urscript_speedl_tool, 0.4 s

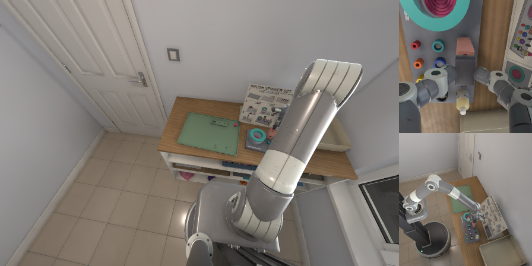R 518 703 532, 0 100 4, 29 -4 96, 21, tips 0 -24 175, 30 100 175, 0 21 178, -30 95 177. Base. Camera 1724, 0 83 56, 100 0 0

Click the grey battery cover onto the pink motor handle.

speedl(in_tool([-0.001, -0.002, 0.022, 0.00, 0.00, 0.00]), a=5)
rq_move(244)
set_thumb([0.000, 0.000, 0.000])
set_index([0.000, 0.000, 0.000])
set_middle([0.000, 0.000, 0.000])
set_ring([0.000, 0.000, 0.000])
set_base([0.000, 0.000, 0.000])
